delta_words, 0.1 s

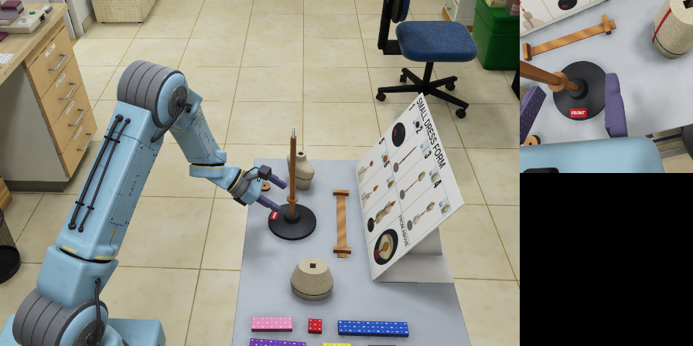R 11 836 833, 80 57 -18, -22 0 -98, 72. Base. Camera 971, -2 66 75, 100 3 0

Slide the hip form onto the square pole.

R right 12 up 3 near 48 tipaway 1 ccw 1 tipleft 4 B500500500
